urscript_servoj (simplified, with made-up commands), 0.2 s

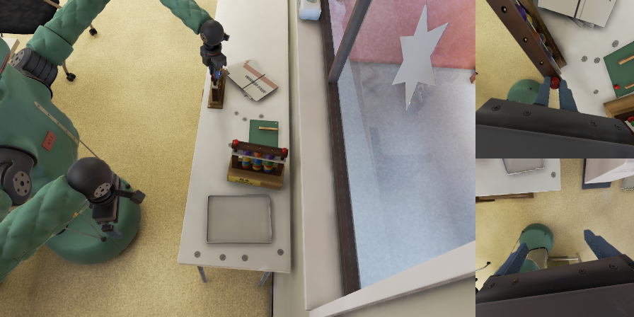R joints 7 118 20 128 129 -92 42, 470 -403 385, 0 0 -100, 0 -100 0, 110. L joints 119 49 -115 105 107 -83 87, 757 261 189, 0 0 -100, 59 -81 0, 18. Torso joints 452. Base. Camera 731 -736 1221, 7 49 -87, 99 -10 3
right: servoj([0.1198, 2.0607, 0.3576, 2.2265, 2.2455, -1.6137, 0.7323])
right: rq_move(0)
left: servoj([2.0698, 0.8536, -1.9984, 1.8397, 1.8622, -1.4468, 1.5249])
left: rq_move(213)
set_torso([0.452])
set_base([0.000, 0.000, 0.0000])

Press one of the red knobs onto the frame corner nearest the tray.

left: servoj([2.0678, 0.8556, -1.9975, 1.8410, 1.8630, -1.4425, 1.5246])
left: rq_move(188)
set_base([0.000, 0.000, -0.0004])
